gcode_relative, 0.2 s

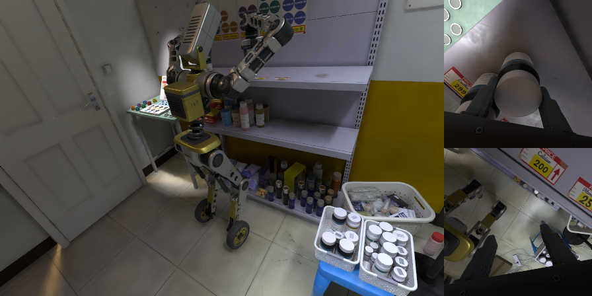R 340 -136 1202, 0 0 -100, 83 -55 0, 64. L 495 442 1188, 0 0 -100, 78 -63 0, 56. Base. Camera -621 -903 1448, 54 65 -53, 70 -70 -15

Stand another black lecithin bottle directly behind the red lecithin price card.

T2 G91 G1 X0.1 Y-0.4 Z-0.3 A0.0 B0.0 C0.0 S45.7
